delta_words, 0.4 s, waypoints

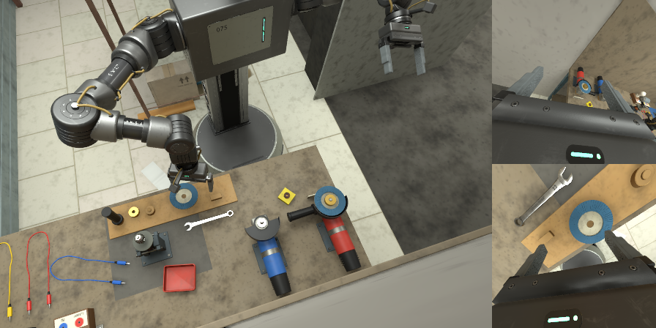R -187 992 374, -1 99 -14, -99 0 11, 110. L 429 684 595, 11 37 -92, -92 -31 -23, 110. Base. Camera 1873, -1 91 42, 100 1 0

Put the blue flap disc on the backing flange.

R left 35 down 6 away 21 tipaway 4 cw 6 tipleft 1 L right 0 B500500500
